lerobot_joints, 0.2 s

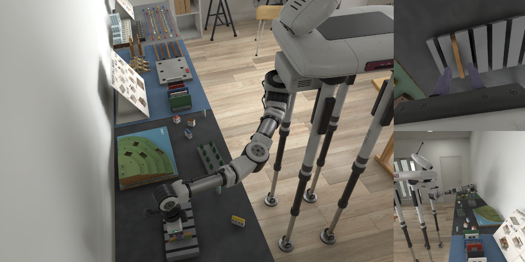R joints -65 86 73 46 -75 -104 17, 727 468 91, -8 -1 -100, 6 -100 1, 34. Torso joints 598. Base. Camera 637 1021 1084, -2 -74 -68, -99 10 -8
{"j1.pos": -64.9, "j2.pos": 86.3, "j3.pos": 73.4, "j4.pos": 45.9, "j5.pos": -74.6, "j6.pos": -103.6, "j7.pos": 17.4, "grip.pos": 31, "t1.pos": 598.2, "forward.pos": 0.0, "left.pos": 0.0, "turn_left.pos": 0.0}

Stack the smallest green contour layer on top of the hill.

{"j1.pos": -65.4, "j2.pos": 85.1, "j3.pos": 73.6, "j4.pos": 46.6, "j5.pos": -74.0, "j6.pos": -102.8, "j7.pos": 17.7, "grip.pos": 31, "t1.pos": 598.2, "forward.pos": -0.1, "left.pos": 0.0, "turn_left.pos": 0.0}
